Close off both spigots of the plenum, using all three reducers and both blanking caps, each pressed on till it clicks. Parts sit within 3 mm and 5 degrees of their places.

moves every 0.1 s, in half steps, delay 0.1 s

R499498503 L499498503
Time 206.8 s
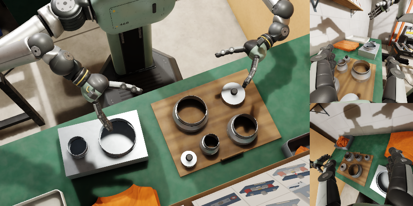C571 R471801354574550456436536433126t500425645i523574647m500574647r477574647e353800389 L569840405423507437437500577126t500576645i523426647m500426647r477426647e594850521

R499494503 L499492503
R498480501e500482500 L498480501e502482499
R498462501e500466500 L498464501e502466499
R497452504e504460496 L497452504e501460497
R497452504e504460496 L497452504e501460497
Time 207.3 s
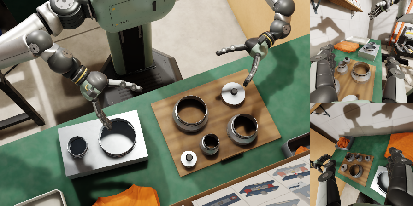C571 R471794354574551456436536433126t500425645i523574647m500574647r477574647e353793389 L569833405423507437437500577126t500576645i523426647m500426647r477426647e595844521

R499458503e502460499 L498458501e502460499
R499464503e500462500 L500464500e502462499
R498474501e496468504 L499474503e498462501
R498490501
hold
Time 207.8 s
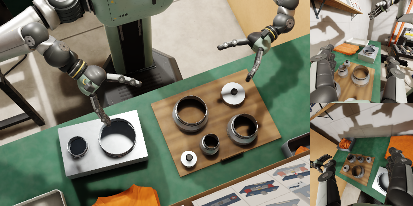C571 R471786354574551456436536433126t500425645i523574647m500574647r477574647e353784389 L569825405423507437437500577126t500576645i523426647m500426647r477426647e594835521

hold
hold
hold
B498499498
B490497490
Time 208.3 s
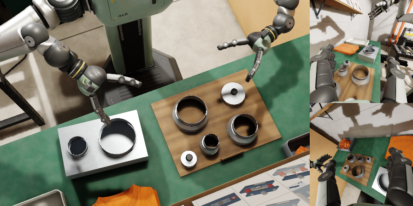C571 R470786354574551456435536433126t500425645i523574647m500574647r477574647e352785390 L568825405423507437437500578126t500576645i523426647m500426647r477426647e594835521

B477493479
B464490467
B454487457
L491494509 B447485450
B442484446
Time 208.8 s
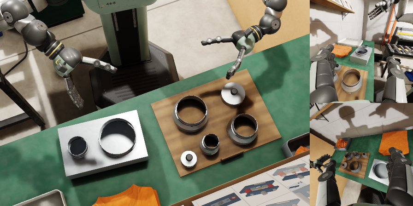C571 R446786370569551448428536441126t500425645i523574647m500574647r477574647e336784414 L549825410416507446446500584126t500576645i523426647m500426647r477426647e589835522

B442485446
B445486447
B453488454
B462490463
B473492474
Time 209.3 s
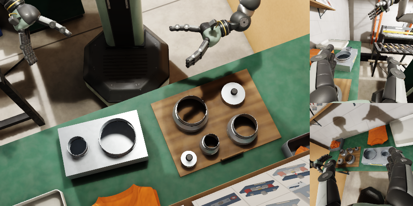C571 R408786406557550435418536456126t500425645i523574647m500574647r477574647e308785476 L517825424407507464464500593126t500576645i523426647m500426647r477426647e579835525

B486496487
hold
hold
hold
hold
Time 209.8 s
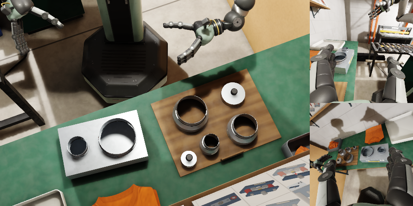C571 R405786409555551434417536458126t500425645i523574647m500574647r477574647e306785482 L514825424406507467466500594126t500576645i523426647m500426647r477426647e578835525

hold
hold
hold
hold
hold
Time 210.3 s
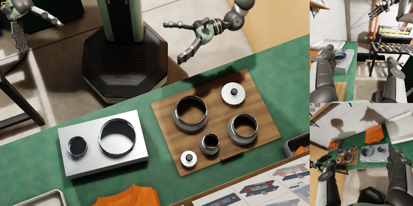C571 R404786409555551434417536458126t500425645i523574647m500574647r477574647e306785482 L514825425406507467466500594126t500576645i523426647m500426647r477426647e578835525

hold
Li500498499r500498499
Li500490495r500490495
Li500486493r500486493
Li500480489r500480489
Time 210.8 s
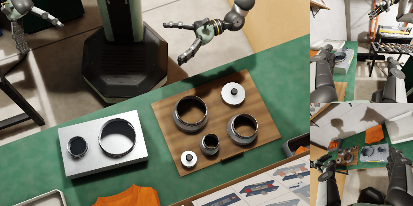C571 R404786409555551434417536458126t500425645i523574647m500574647r477574647e306785482 L514825425406507467466500594126t500576645i523419643m500426647r477419643e578835525

Li500484491r500484491
Li500487491r500487491
Li500491492r500491492
hold
hold
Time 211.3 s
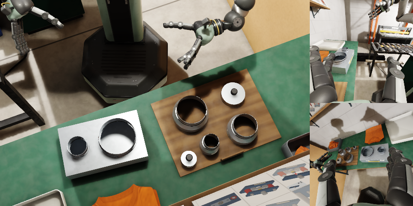C571 R405786409555551434417536458126t500425645i523574647m500574647r477574647e306785482 L514825424406507467466500594126t500576645i523400631m500426647r477400631e578835525

hold
L502500495500496500500i500499500r500499500
L506502481497492499500
L511504468496488497500
L515506454496480497500
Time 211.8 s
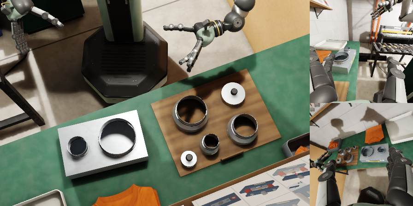C571 R404786409555551434417536458126t500425645i523574647m500574647r477574647e306785482 L515826421407507463463501593126t500576645i523397629m500426647r477397629e577836525

L522508442496474497500
L528510432495470498500e486524480
L535510419495466498500e484528477
L544510410497460499500e484530472
L552512404499456498500e482530469
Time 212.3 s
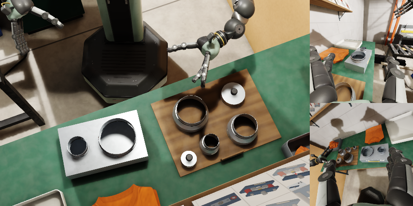C571 R404786409555551434417536458126t500425645i523574647m500574647r477574647e306785482 L525829399423507436436505577126t500576645i523397629m500426647r477397629e574842519

L558514401502452499500e478530466
L565516398503448501500e476532461
L570518399505446502500
L574522402509446504500
L575526408513444507500
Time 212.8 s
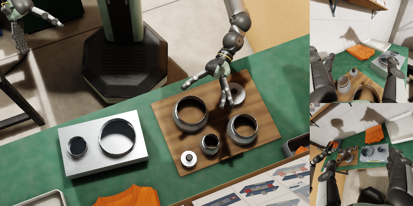C571 R404786409555551434417536458126t500425645i523574647m500574647r477574647e306785482 L544835370460510409408502540126t500576645i523397629m500426647r477397629e568850507

L572532416515444508500
L568534425518444509500
L560536436521446510500
L549540446524448512500
L538542456527450513500
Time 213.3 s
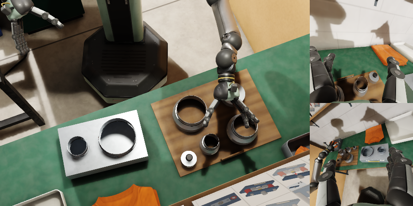C571 R405786409555551434417536458126t500425645i523574647m500574647r477574647e306785482 L561844351503524403400491495126t500576645i523397629m500426647r477397629e561855494

L526540467529454512500e468500433
L513538478530456514500
L503534487530460514500
L490530494531464513500
L482522500530466511500
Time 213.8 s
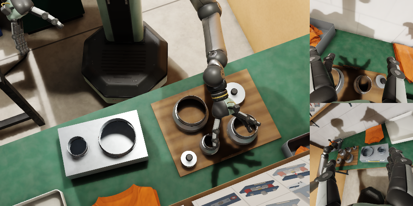C571 R404786409555551434417536458126t500425645i523574647m500574647r477574647e306785482 L566856344536554424414487450126t500576645i523397629m500426647r477397629e550855473

L475516508528470511500
L472512512526474511500
L469506514525476510500
L468502516522480509500
L468500516521484510500
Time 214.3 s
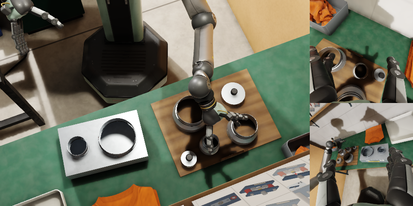C571 R404786409555551434417536458126t500425645i523574647m500574647r477574647e305785482 L559860346545572447429493430126t500576645i523397629m500426647r477397629e545851462

L471496514517486507500
L477494512513488504500
L481496512511492504500
L489496510508494503500
L494496505
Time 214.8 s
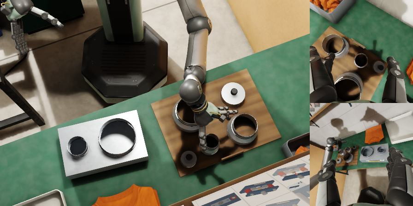C571 R404786409555551434417536458126t500425645i523574647m500574647r477574647e305785483 L552860350546581463438500422126t500576645i523397629m500426647r477397629e540847454

L497498504501500502500
hold
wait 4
L502496504
hold
hold
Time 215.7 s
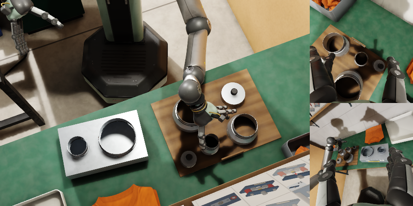C571 R404786409555551434417536458126t500425645i523574647m500574647r477574647e305785483 L552859350546581464438500422126t500576645i523397629m500426647r477397629e539847454

L501502502
L501516502t500496500m500504500
L500532504t500493500m500507500
L500548504t500490500m500510500
L501556502500498500500t500489500m500510500
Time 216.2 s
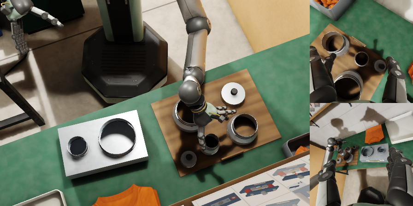C571 R404786409555551434417536458126t500425645i523574647m500574647r477574647e305785483 L552863350546581464438500422125t500572645i523397629m500430647r477397629e539848455

L501548502t500491500m500511500
L501534502t500492500m500511500
L499520503t500494500m500511500
L499510503t500494500m500509500
L501504502t500494499m500504500
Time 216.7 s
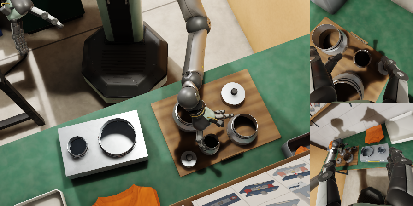C571 R404786409555551434417536458126t500425645i523574647m500574647r477574647e305785483 L552875350546581465439500421096t500559646i523397629m500446647r477397629e539851458

L501502502t500493499m500503500
Lt500500499m500505500
Lt500489501i500502502m500524498r500502502
Lt500501500i500500499m500501500r500500499
Lt500497500m500495500
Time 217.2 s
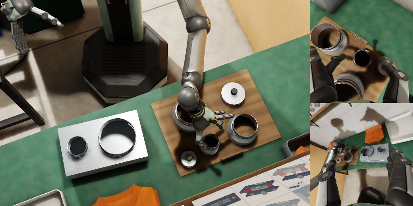C571 R404786409555551434417536458126t500425645i523574647m500574647r477574647e305785483 L552876350546581465439500421072t500551645i523398630m500462646r477398630e539851458

Lt500498499m500490500
L501500502t500498500i500496496m500494500r500496496
L499514498t500499500i500496496r500496496
L497530495i500496496r500496496
L495542491
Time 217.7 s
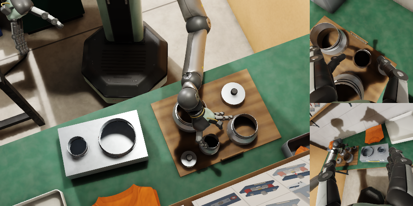C571 R404786409555551434417536458126t500425645i523574647m500574647r477574647e305785483 L552878350546581465439500421079t500550645i523401632m500453647r477401632e539851458

L495548491
L497542495
L500530500i500496496r500496496
L502520504
L502510504
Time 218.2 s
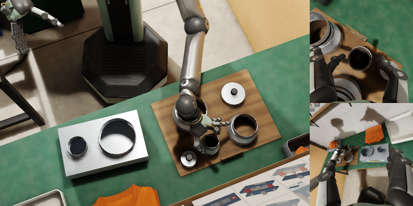C571 R404786409555551434417536458126t500425645i523574647m500574647r477574647e305785483 L551889348546582465439500421080t500550645i523402633m500452647r477402633e538852458

Li500496496r500496496
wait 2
Lt500497500m500503500
Lt500493500m500506500
Lt500490500m500509500
Lt500490500m500511500
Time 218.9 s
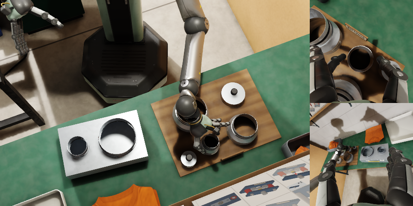C571 R404786409555551434417536458126t500425645i523574647m500574647r477574647e305785483 L551890348546581465439500421073t500546645i523402633m500456647r477402633e538852458

Lt500492500m500512500
Lt500493500m500507500
Lm500497500
Lt500488497i500497497m500519495r500497497
Lt500475493i500500499m500539486r500500499
Lt500466488i500503502m500553475r500503502
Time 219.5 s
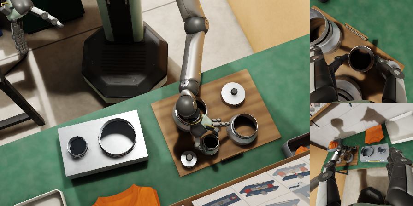C571 R404786409555551434417536458126t500425645i523574647m500574647r477574647e305785483 L551890348546581465439500421056t500537645i523402634m500464647r477402634e538852458

L501492502i500504503r500504503
L499482503t500465488i500504503m500552475r500504503
L499466503i500502501r500502501
L499450503i500501500r500501500
L487436502500504500500
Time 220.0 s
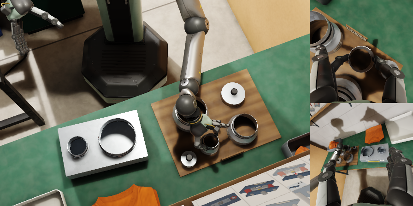C571 R404786409555551434417536458126t500425645i523574647m500574647r477574647e305785483 L551885348546581464439500421054t500536645i523412641m500465646r477412641e538851457

L467430501500508500500
L444432499500514500500
L423438499500520500500
L410448499500522500500
L405458499500524500500
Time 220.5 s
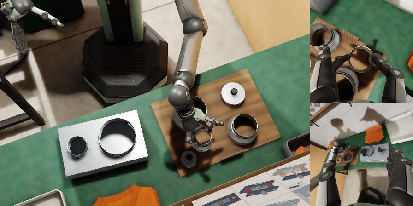C571 R404786409555551434417536458126t500425645i523574647m500574647r477574647e305785483 L537868347541581459429500430054t500536645i523415643m500465646r477415643e534850454

L401466499500526500500
L398472498500526500500
L398474498500526500500
L401478499498526501500
L398480498499526503500
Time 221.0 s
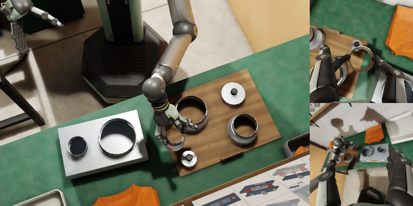C571 R404786409555551434417536458126t500425645i523574647m500574647r477574647e305785483 L511860346531581451415501447054t500536645i523415643m500465646r477415643e525851451

L398478498501526502500
L398478498500526500500
L399480500500528500500
L402480498500526500500
L400478497498526501500
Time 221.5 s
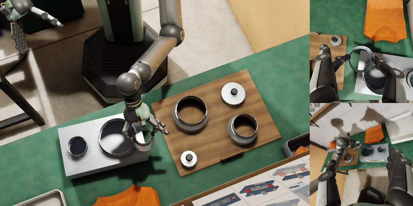C571 R404786409555551434417536458126t500425645i523574647m500574647r477574647e305785483 L480855345516582445404500472054t500536645i523415643m500465646r477415643e508849446

L401480499498526501500
L401480499500526500500
L400480497501526502500
L398482498501526502500
L401486499498524501500
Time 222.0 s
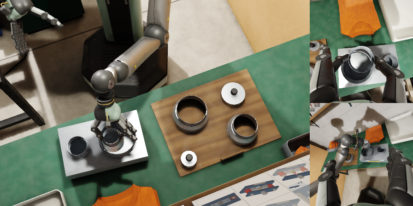C571 R404786409555551434417536458126t500425645i523574647m500574647r477574647e306784482 L451850343502582442400500496054t500536645i523416643m500465646r477415643e493844443

L396490499498524501500
L405496499498524501500
L414506499500522500500e458470492
L433518500500516500500
L458528501499510503500
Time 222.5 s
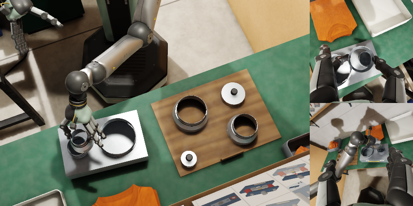C571 R404786409555550434417536458126t500425645i523574647m500574647r477574647e306784482 L424850342490582443402501518054t500536645i523416643m500465646r477416643e480837441

L479530502499506503500
L495524503
L501512502
L504504503
L504500503
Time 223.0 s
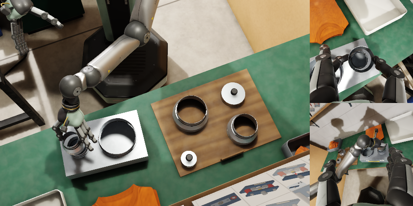C571 R404786409555551434417536458126t500425645i523574647m500574647r477574647e306784482 L419857341487581443402500522054t500536645i523416643m500465646r477416643e480838442

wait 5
L504496503
hold
hold
hold
L507506505
L512516505
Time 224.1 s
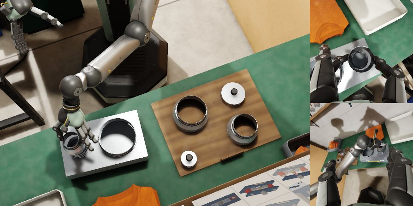C571 R404786409555551434417536458126t500425645i523574647m500574647r477574647e306784482 L419857341487581443402500521054t500536645i523416643m500465646r477416643e480839442

L509522504
L504524503
L501524502
L502524504
L504526503
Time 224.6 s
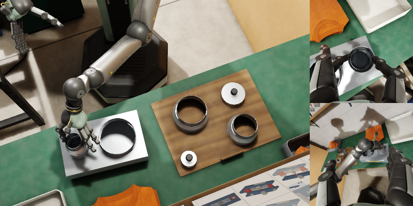C571 R404786409555551434417536458126t500425645i523574647m500574647r477574647e306784482 L420863342487581443402500521054t500536645i523416643m500465646r477416643e482841443

L504528503
L503528501
L503526501
L503530501
L504538500
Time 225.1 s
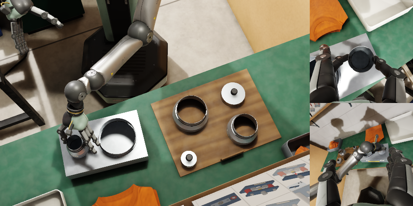C571 R404786410555550434417536458126t500425645i523574647m500574647r477574647e306784482 L420869342487580442402500521054t500536644i523416643m500465646r477416643e483843444

L504538500
hold
hold
hold
L506528499t500473492i500496498m500542485r500496498
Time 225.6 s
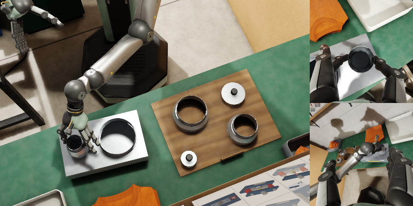C571 R404786410555550434417536458126t500425645i523574647m500574647r477574647e306785482 L420869342487580441402500521054t500536644i523416643m500464646r477416643e483843444

L506520499t500491499i500499499m500516498r500499499
L504514500t500501500i500501500m500500501r500501500
L505506502i500501501r500501501
L505500502i500503502m500499500r500503502
L504492503t500500499
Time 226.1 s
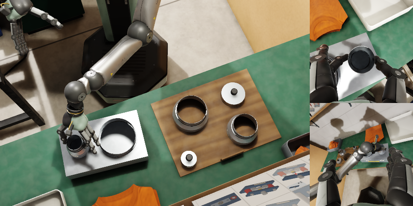C571 R404786409555551434417537458126t500425645i523574647m500574647r477574647e306785482 L420870342487581443402500521058t500538644i523415642m500463647r477415642e482843444

L504482503t500502500i500498499m500497500r500498499
L504470503t500507500i500491494m500493500r500491494
L508456503t500510500i500487491m500491500r500487491
L517446503500498500500t500510500i500492494m500494500r500492494
L545454500500494500500t500505500i500489491r500489491
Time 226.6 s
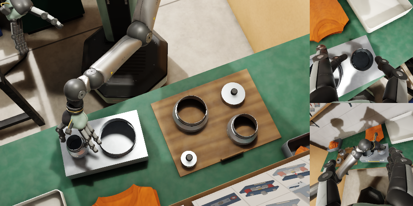C571 R404786409555550434417536458126t500425645i523574647m500574647r477574647e306784482 L422861342488581443402500521074t500547644i523409639m500455647r477409639e482841443

L574468496500488500500t500501500m500499500
L597484493500484500500i500492494r500492494
L606496493500484500500
L611508493500484500500i500495496r500495496
L611514493500482500500i500496496r500496496
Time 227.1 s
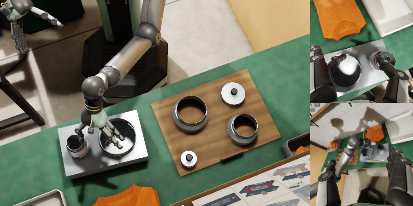C571 R404786409555551434417536458126t500425645i523574647m500574647r477574647e306784482 L447858340495581442400499508076t500548644i523402633m500454647r477402633e492847445

L608518492500482500500t500500501i500496496r500496496
L608520492499482498500e554512504
L608522492499482498500
L610522491500482500500
L605520491500482500500
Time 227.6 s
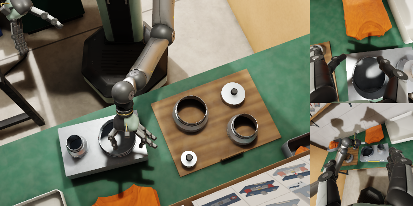C571 R404786409555551434417536458126t500425645i523574647m500574647r477574647e306785482 L477864337505581442400500491076t500548645i523402633m500454647r477402633e506851448

L608522492500482500500
L606522493500482500500
L608524492498482501500
L606526493498482501500
L605526494499482498500
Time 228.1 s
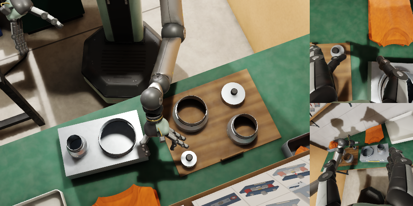C571 R404786409555551434417536458126t500425645i523574647m500574647r477574647e305785483 L507871334515581443404499474076t500548645i523402633m500454647r477402633e517853451

L597526493499484498500e541492502
L587526494500486500500e536490500
L568526497500488500500
L550524497500492500500
L531520500500496500500
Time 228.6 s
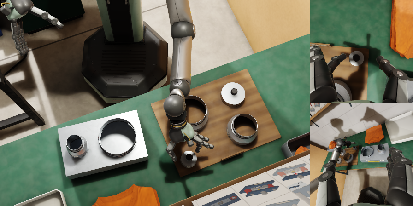C571 R404786409555551434417536458126t500425645i523574647m500574647r477574647e305785483 L528878333522581446407500462076t500548645i523402633m500454647r477402633e525852452

L514512502
L505508502499498498500
hold
hold
hold
